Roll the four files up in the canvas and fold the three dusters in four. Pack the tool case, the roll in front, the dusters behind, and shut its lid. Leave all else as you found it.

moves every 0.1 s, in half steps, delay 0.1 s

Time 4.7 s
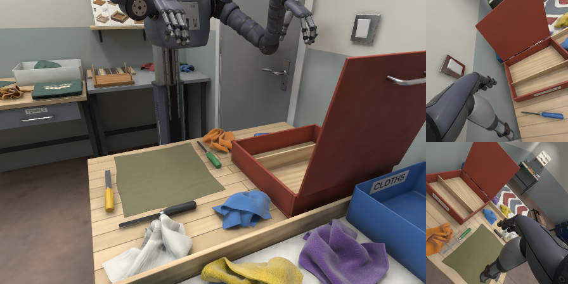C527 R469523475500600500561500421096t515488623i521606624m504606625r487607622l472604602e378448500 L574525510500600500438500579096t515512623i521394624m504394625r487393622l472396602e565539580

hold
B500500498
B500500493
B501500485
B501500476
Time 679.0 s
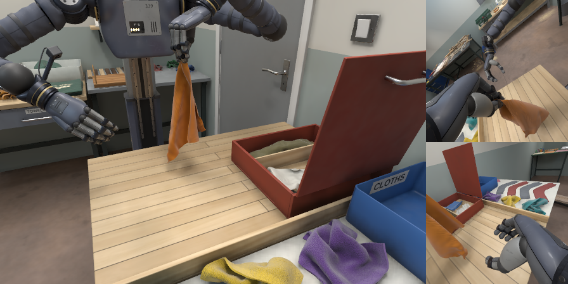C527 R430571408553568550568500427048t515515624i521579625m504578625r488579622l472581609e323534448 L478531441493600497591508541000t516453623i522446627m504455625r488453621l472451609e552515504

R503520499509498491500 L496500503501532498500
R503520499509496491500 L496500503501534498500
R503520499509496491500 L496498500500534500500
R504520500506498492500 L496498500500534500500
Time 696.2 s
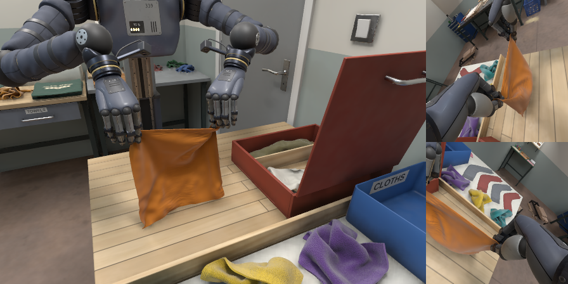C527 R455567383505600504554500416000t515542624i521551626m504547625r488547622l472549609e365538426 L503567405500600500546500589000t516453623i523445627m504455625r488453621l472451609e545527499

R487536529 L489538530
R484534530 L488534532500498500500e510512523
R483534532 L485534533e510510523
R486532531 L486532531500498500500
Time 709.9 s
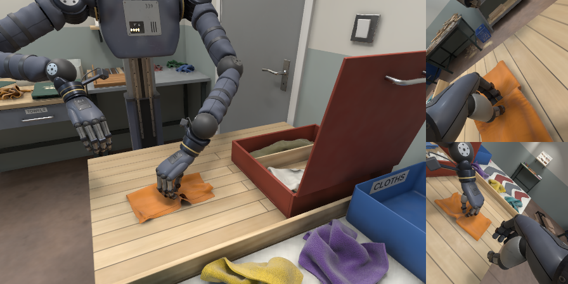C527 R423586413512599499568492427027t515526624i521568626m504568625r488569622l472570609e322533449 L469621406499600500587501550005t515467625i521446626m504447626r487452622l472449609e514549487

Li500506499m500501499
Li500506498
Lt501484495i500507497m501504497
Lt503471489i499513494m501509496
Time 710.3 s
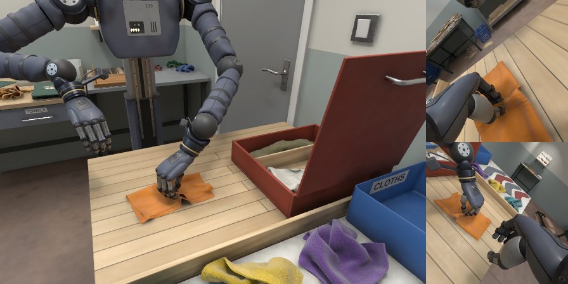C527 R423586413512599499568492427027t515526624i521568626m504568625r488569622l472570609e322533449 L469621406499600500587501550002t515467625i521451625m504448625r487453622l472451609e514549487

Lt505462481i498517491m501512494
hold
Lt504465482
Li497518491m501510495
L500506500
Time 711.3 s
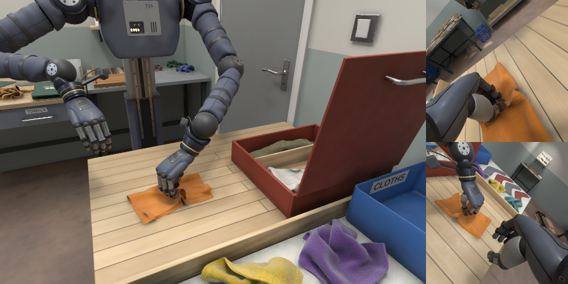C527 R423586412512599499568492427027t515526624i521568626m504568625r488569622l472570609e322533449 L469620406499600499586501550000t515462624i522450625m503452625r487453622l472451609e516549488

L504478502500498500500t505464482
L502474501500496500500i497521490
L502470501t505463481m503511494
L502466501500498500500
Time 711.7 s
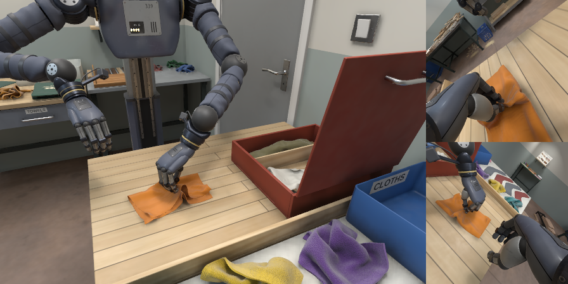C527 R423586413512599499568492427027t515526624i521568626m504568625r488569622l472570609e322533449 L470614407499600499585501552000t515462624i521450625m502452625r487453622l472451609e519547489

L502462501
L502458501500498500500
L502456501
L502454501499498502500
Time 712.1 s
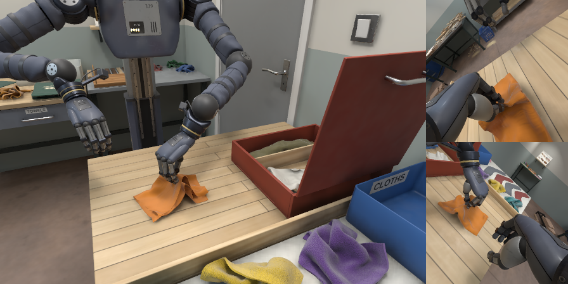C527 R423586413512599499568492427027t515526624i521568626m504568625r488569622l472570609e322533449 L470606407499600499585501553000t515462624i521450625m502453625r487453622l472451609e523545489

L502454501501496503500
L502454501e520476497
L502452501500498500500
L502454501500498500500
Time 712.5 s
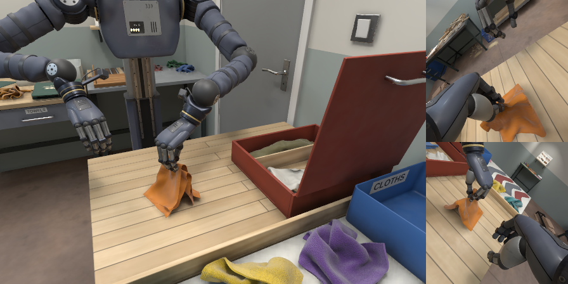C527 R423586413512599499568492427027t515526624i521568626m504568625r488569622l472570609e322533449 L471595407499600499584502555000t515462624i521450625m502453625r487453622l472451609e527540489

L502456501500498500500
L502462501500498500500
L502468501500498500500
L502474501500498500500
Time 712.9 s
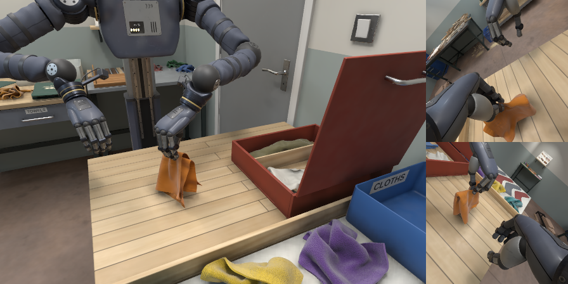C527 R423586413512599499568492427027t515526624i521568626m504568625r488569622l472570609e322533449 L471587407499600499583502556000t515462624i521450625m502453625r487453622l472451609e530537489

L502480501500498500500
L502486501
L500492500500498500500
L500498500
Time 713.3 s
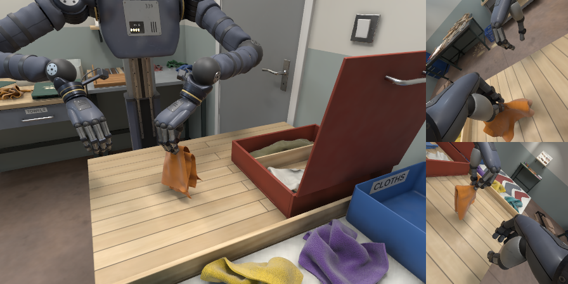C527 R423586413512599499568492427027t515526624i521568626m504568625r488569622l472570609e322533449 L471584407499600499582502558000t515462624i521450625m502453625r487453622l472451609e531536489

hold
hold
hold
hold
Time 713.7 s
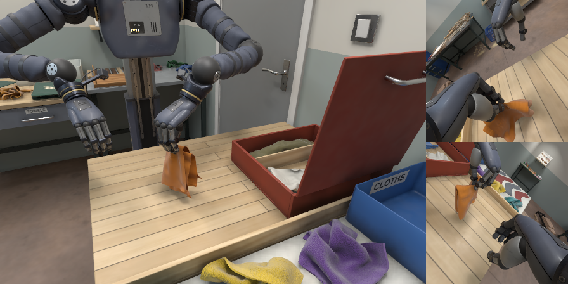C527 R423586413512599499568492427027t515526624i521568626m504568625r488569622l472570609e322533449 L471584407499600499582502558000t515462624i521450625m502453625r487453622l472451609e531536489

hold
hold
hold
hold
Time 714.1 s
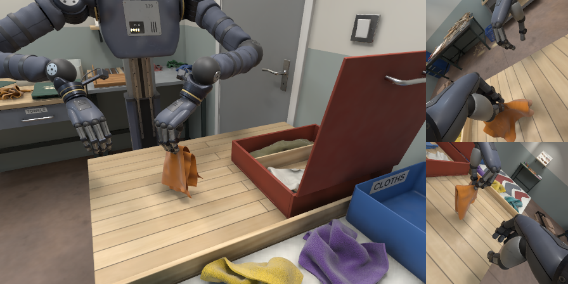C527 R423586413512599499568492427027t515526624i521568626m504568625r488569622l472570609e322533449 L471584407499600499582502558000t515462624i521450625m502453625r487453622l472451609e531536489

hold
L508486502
L516470504500498500500
L527450505498496499500
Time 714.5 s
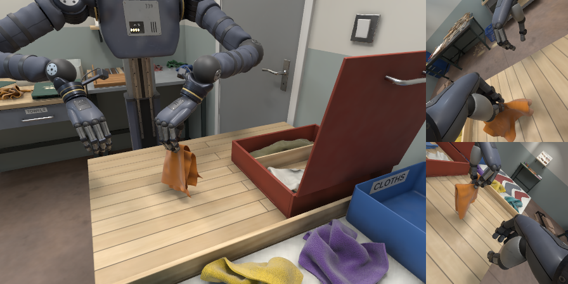C527 R423586412512599499568492427027t515526624i521568626m504568625r488569622l472570609e322533449 L473581408499600499581502558000t515462624i521450625m502453625r487453622l472451609e532535490

L534438509498494499500
L538434509498494499500
L540438510499494497500
L549446510497494496500
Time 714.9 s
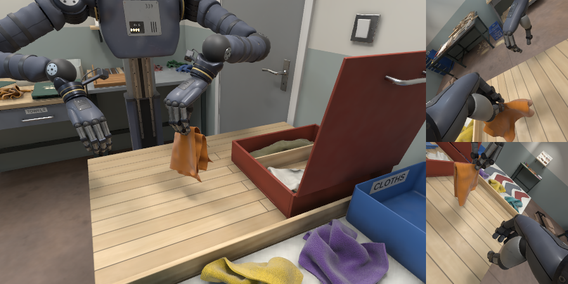C527 R423586413512599499568492427027t515526624i521568626m504568625r488569622l472570609e322533449 L482566410501600497578501562000t515462624i521450625m502453625r487453622l472451609e539529492

L558456510496494498500
L567470510496494498500e535478532
L573482511496496498500
L575486512496496498500
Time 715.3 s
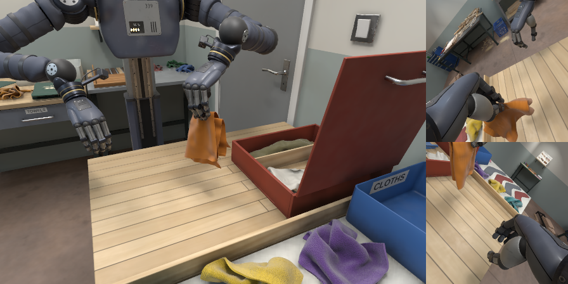C527 R423586412512599499568492427027t515526624i521568626m504568625r488569622l472570609e322533449 L495561412502600494576502565000t515462624i521450625m502453625r487453622l472451609e546525499

L573490511496496498500
L573492511496496498500
L575492512496496498500
L575492512496496498500
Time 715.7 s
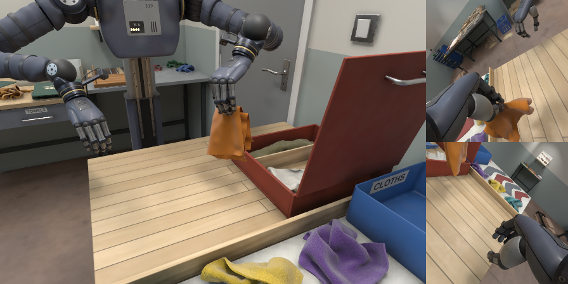C527 R423586412512599499568492427027t515526624i521568626m504568625r488569622l472570609e322533449 L511559414503600491574503567000t515462624i521450625m502453625r487453622l472451609e551523507

L575496512
L575500512499498497500
L575502512499500497500
L574502514499502497500e515486524
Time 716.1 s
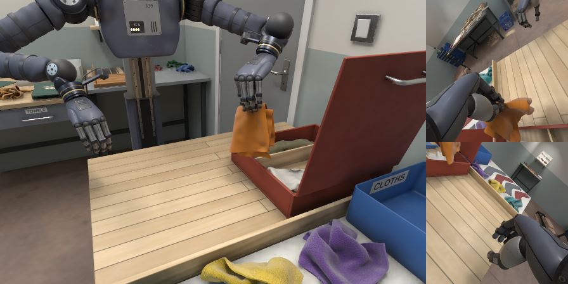C527 R423586413512599499568492427027t515526624i521568626m504568625r488569622l472570609e322533449 L527558417505599490574503568000t515462624i521450625m502453625r487453622l472451609e555522513

L573504516499502497500e512490520
L574504514499502497500e509494518
L572504513499502497500
L574504514499502497500
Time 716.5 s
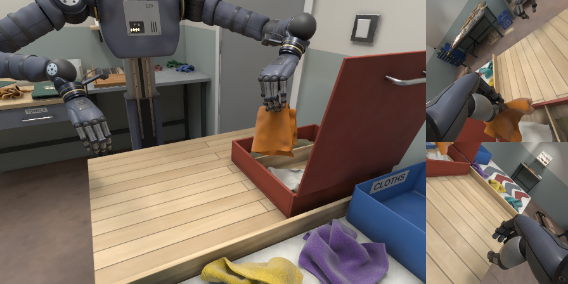C527 R423586413512599499568492427027t515526624i521568626m504568625r488569622l472570609e322533449 L543559420507599489575502566000t515462624i521450625m502453625r487453622l472451609e557521517

L573508516499502497500
L571512519499502497500
L570514521499504497500
L571518524
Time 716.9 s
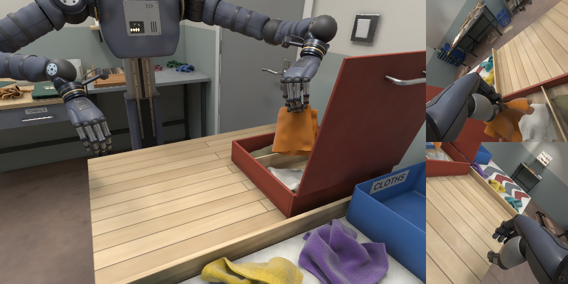C527 R423586413512599499568492427027t515526624i521568626m504568625r488569622l472570609e322533449 L559561424508599488576502565000t515462624i521450625m502453625r487453622l472451609e557520519

L569520523501504498500
L569520523500504496500
L568520522500504496500
L562532524
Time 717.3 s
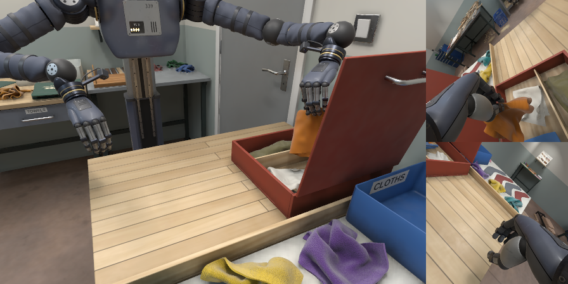C527 R423586413512599499568492427027t515526624i521568626m504568625r488569622l472570609e322533449 L575567430510599488578500562000t515462624i521450625m502453625r487453622l472451609e557520518

L552540521500502500500
L539540516
L526530511
L511518506501500498500
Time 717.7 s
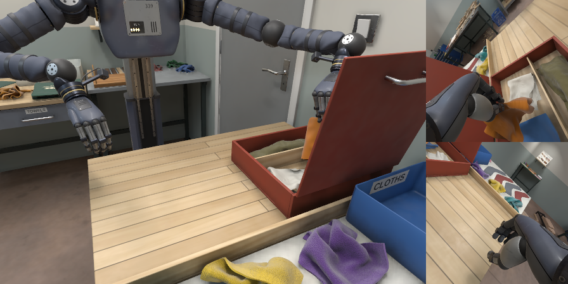C527 R423586413512599499568492427027t515526624i521568626m504568625r488569622l472570609e322533449 L583574433509599488579501562000t515462624i521450625m502453625r487453622l472451609e556522515

hold
hold
hold
hold
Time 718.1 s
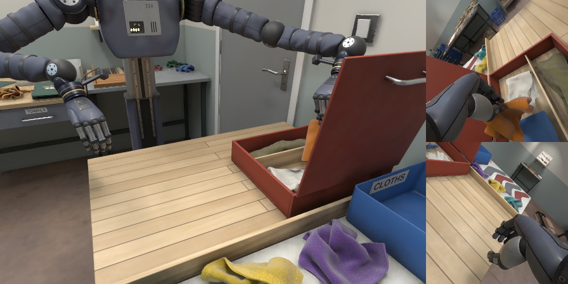C527 R423586413512599499568492427027t515526624i521568626m504568625r488569622l472570609e322533449 L583575433510599488579500562000t515462624i521450625m502453625r487453622l472451609e556522515

hold
hold
hold
hold
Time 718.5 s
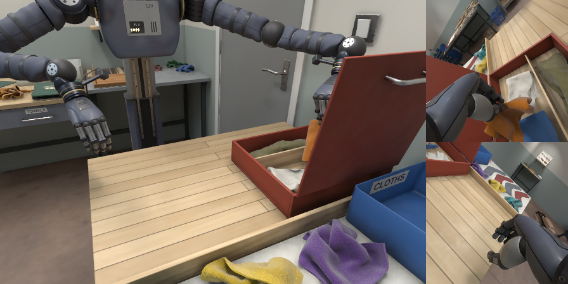C527 R423586413512599499568492427027t515526624i521568626m504568625r488569622l472570609e322533449 L583575433510599488579500562000t515462624i521450625m502453625r487453622l472451609e556522515

hold
hold
hold
hold
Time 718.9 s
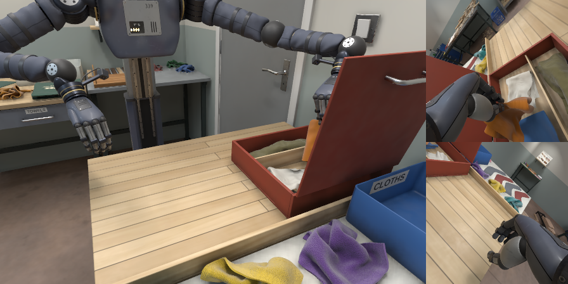C527 R423586413512599499568492427027t515526624i521568626m504568625r488569622l472570609e322533449 L583575433510599488579500562000t515462624i521450625m502453625r487453622l472451609e556522515

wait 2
L504506502
L507512504498500499500
L511520506
L514524507498500499500
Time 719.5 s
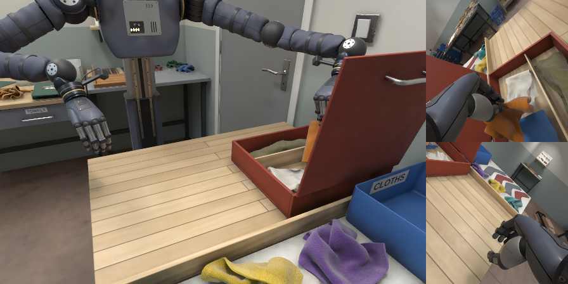C527 R423586413512599499568492427027t515526624i521568626m504568625r488569622l472570609e322533449 L584577434510599487579500562000t515462624i521450625m502453625r487453622l472451609e555523515

L511528506
L507530504
L498530499
L491526495e496504498
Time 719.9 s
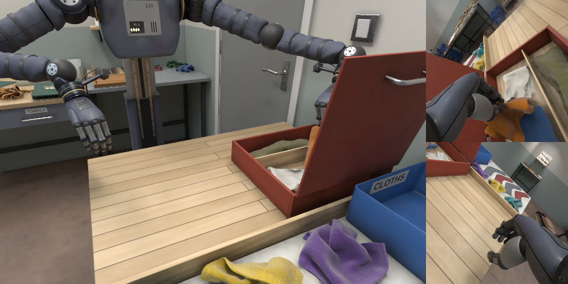C527 R423586413512599499568492427027t515526624i521568626m504568625r488569622l472570609e322533449 L586583435510599487579500562000t515462624i521450625m502453625r487453622l472451609e554525513

L483522493
L478518491498500499500
L476516490
L476516490
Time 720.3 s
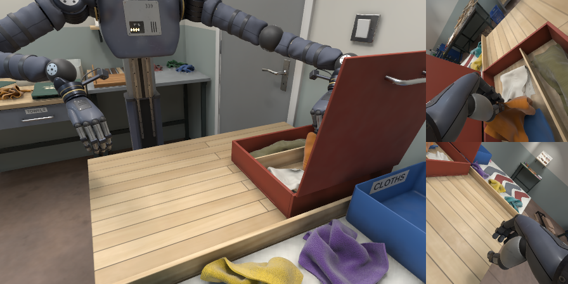C527 R423586413512599499568492427027t515526624i521568626m504568625r488569622l472570609e322533449 L582587433511599486579500562000t515462624i521450625m502453625r487453622l472451609e553527514

L476518490
L476520490
L477518488502502501500
L477518488
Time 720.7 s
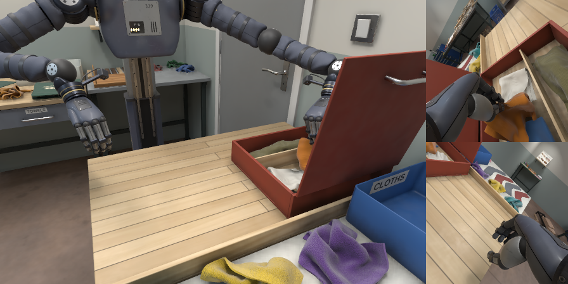C527 R423586413512599499568492427027t515526624i521568626m504568625r488569622l472570609e322533449 L577591431510599487579500562000t515462624i521450625m502453625r487453622l472451609e552529513

L477518488
L476520490501500498500
L476520490
L476520490
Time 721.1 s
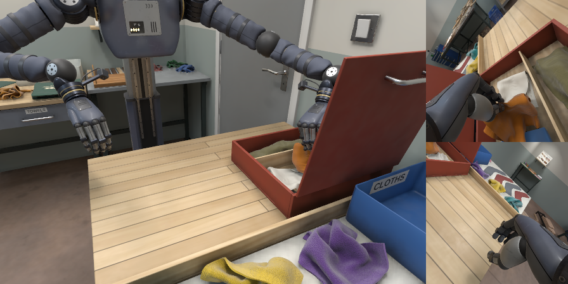C527 R423586413512599499568492427027t515526624i521568626m504568625r488569622l472570609e322533449 L572596428511599487579499561000t515462624i521450625m502453625r487453622l472451609e551531512

L478520491
L478520491502502501500
L479518489
L477518488
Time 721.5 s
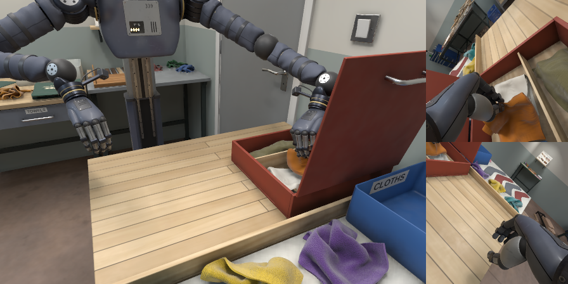C527 R423586413512599499568492427027t515526624i521568626m504568625r488569622l472570609e322533449 L567600425510599488580499560000t515462624i521450625m502453625r487453622l472451609e549534510

L476520490501500498500
L478520491
L478520491502502501500
L478520491
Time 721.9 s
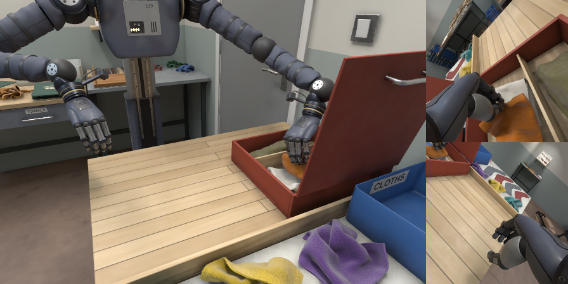C527 R423586413512599499568492427027t515526624i521568626m504568625r488569622l472570609e322533449 L562604423511599489580498560000t515462624i521450625m502453625r487453622l472451609e546536508

L479520489
L479520489
L478520491
L478520491502502501500
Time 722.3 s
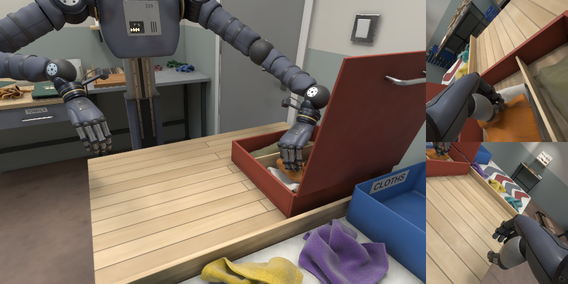C527 R423586412512599499568492427027t515526624i521568626m504568625r488569622l472570609e322533449 L558609421510599489580498559000t515462624i521450625m502453625r487453622l472451609e544538506

L483518493
L489512494
L493506496
hold
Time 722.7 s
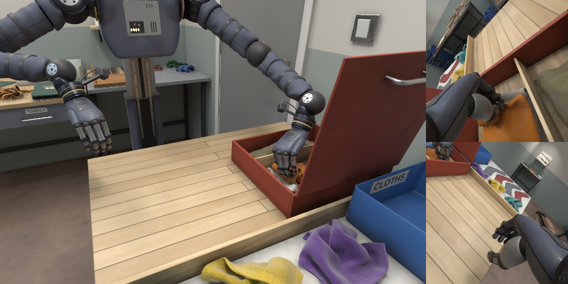C527 R423586412512599499568492427027t515526624i521568626m504568625r488569622l472570609e322533449 L554612419510599490581498559000t515462624i521450625m502453625r487453622l472451609e541539504

hold
L501498503t505464482m503510495
Lt503474489i499511495m502504497r500495500l499495501
L500498500t501495497i500495499m501490499r500490500l499488501
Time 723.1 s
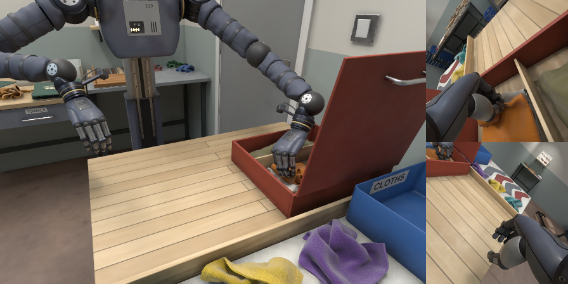C527 R423586413512599499568492427027t515526624i521568626m504568625r488569622l472570609e322533449 L554612420510599490581498559000t515462624i522449626m503452626r487451622l472448610e542539504

L500496500t500511500i500485501m501484500r499481500l500482500
L500496500t500515500i499482499m501482499r500486500
L500496500t500517501i499484499m501485500r501492499l501493499
L498494499t500507500i500493499m501493500r501494500l501494500
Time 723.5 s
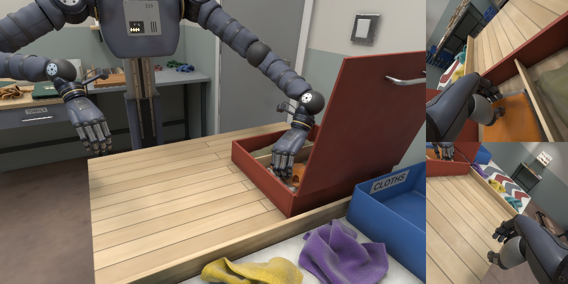C527 R423586413512599499568492427027t515526624i521568626m504568625r488569622l472570609e322533449 L554611420510599490581498559025t515474624i521433625m504434625r487435622l472433609e542539504

L498492499t500501500i500499500
L496492498
L493492496l500499500
L487492495
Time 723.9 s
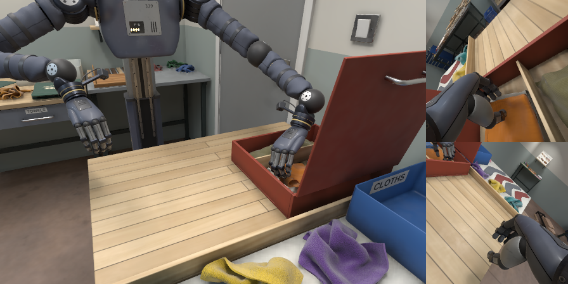C527 R423586413512599499568492427027t515526624i521568626m504568625r488569622l472570609e322533449 L553610419510599490581498559028t515475624i521431625m504431625r488431622l473429610e542538505

L485494494e505494503
L485492494
L488488493
L488482493
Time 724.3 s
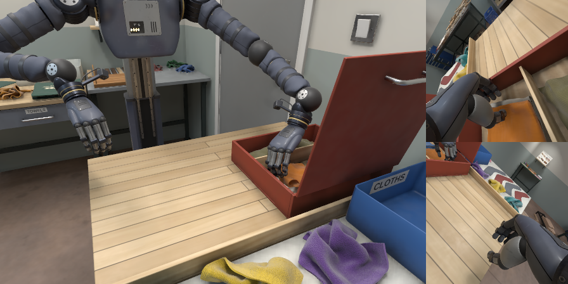C527 R423586413512599499568492427027t515526624i521568626m504568625r488569622l472570609e322533449 L550608418510599490581498559028t515475624i521432625m504431625r488431622l472429609e543537505

L489474494
L494462499
L499450502
L502438510500494500500
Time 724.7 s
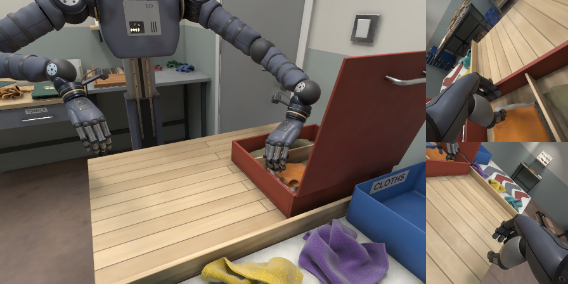C527 R423586412512599499568492427027t515526624i521568626m504568625r488569622l472570609e322533449 L549600417510599490581498559028t515475624i521432625m504431625r488431622l472429609e546535508

L503430520500488500500
L509430530501484503500
L511432535503482504500
L511440540503482506500e532468555
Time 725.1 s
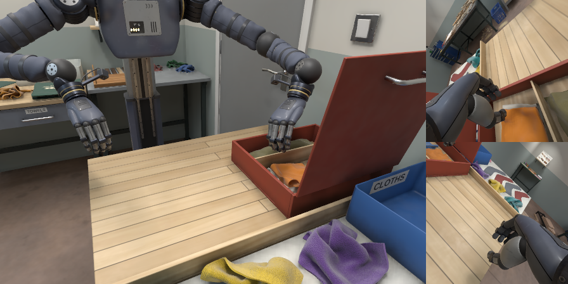C527 R423586413512599499568492427027t515526624i521568626m504568625r488569622l472570609e322533449 L550585423510599492574498567028t515475624i521432625m504431625r488431622l472429609e554530518

L509450539501484507500
L507472526500490504500
hold
hold
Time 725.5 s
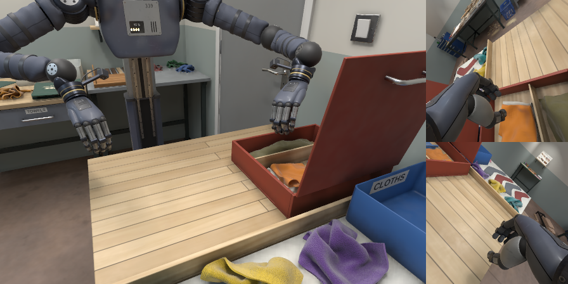C527 R423586413512599499568492427027t515526624i521568626m504568625r488569622l472570609e322533449 L552578429508599493568500573028t515475624i521432625m504431625r488431622l472429609e557526525

hold
hold
L501486494499494502500t500505500i500495500m500495500r500495500l500495500
L505472487495486504500t500506500i500494500m500494500r500494500l500494500
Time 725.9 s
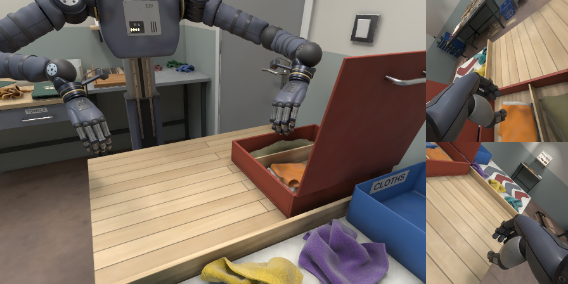C527 R423586413512599499568492427027t515526624i521568626m504568625r488569622l472570609e322533449 L552578428507599493567501574030t515475624i521431625m504431625r488430622l472428610e557526525

L507454479493478505500
L510444473491472509500
L511438470491470509500
L510440472491470509500
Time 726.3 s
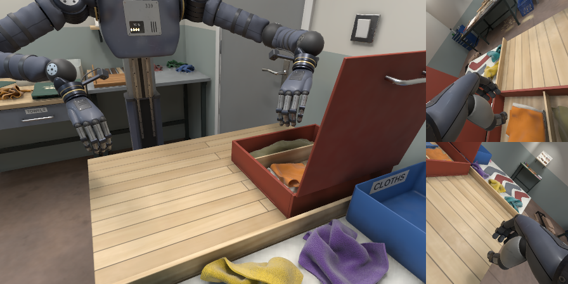C527 R423586413512599499568492427027t515526624i521568626m504568625r488569622l472570609e322533449 L553567422503599488552509585040t515481624i521426625m504425625r488425622l472423609e558523525

L509438471489470508500
L509438471490470511500
L510438469490472511500
L510440469491472509500
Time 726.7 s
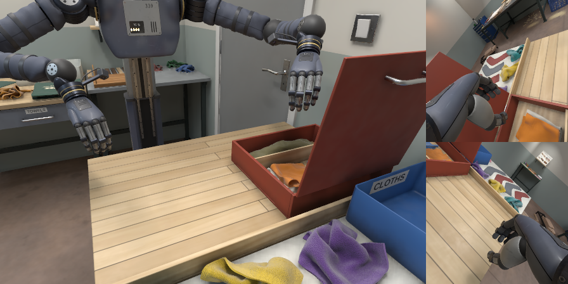C527 R423586413512599499568492427027t515526624i521568626m504568625r488569622l472570609e322533449 L555553416500598481531518593040t515481624i521426625m504425625r488425622l472423609e559520525

L510438469490470506500
L509438466488470505500e504474488
L508436463489470503500e500476482
L509436462490468502500e497480476
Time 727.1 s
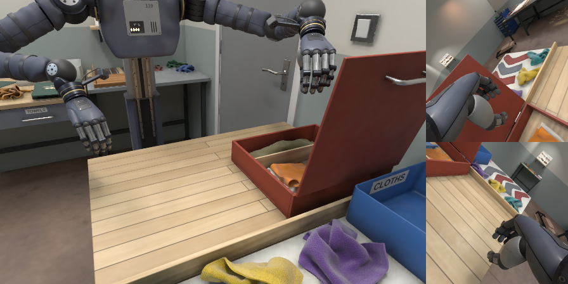C527 R423586413512599499568492427027t515526624i521568626m504568625r488569622l472570609e322533449 L558540408501596473509526596040t515481624i521426625m504425625r488425622l472423609e559516521

L509436457488468501500
L509436457488470501500
L511436458488470501500
L511438458488468501500
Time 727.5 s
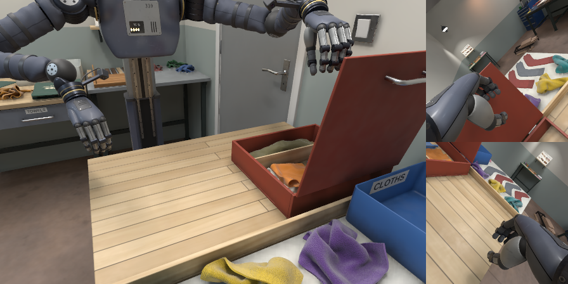C527 R423586413512599499568492427027t515526624i521568626m504568625r488569622l472570609e322533449 L560524397508594465484535592040t515481624i521426625m504425625r488425622l472423609e558512514

L512442456488468501500
L513448450490470502500
L520460436493476501500
L525472427495482497500
